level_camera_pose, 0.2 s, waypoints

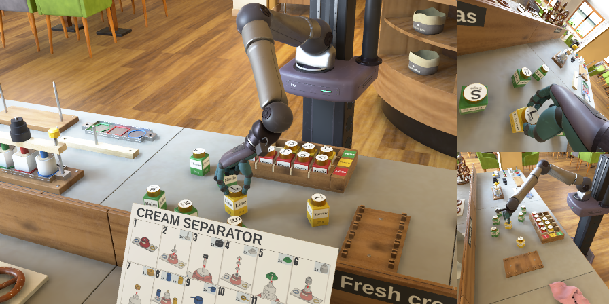R -19 792 1241, 0 100 0, -99 0 16, 31, tips 15 22 124, 24 67 125, 6 68 125, -10 40 62, -21 40 57. Base. Camera 881, -2 48 88, 100 5 0
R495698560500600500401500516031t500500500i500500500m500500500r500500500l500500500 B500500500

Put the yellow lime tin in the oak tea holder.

R503683578500600500400500503016t501516497i499493498m500493498r500500496l500501497 B499500500
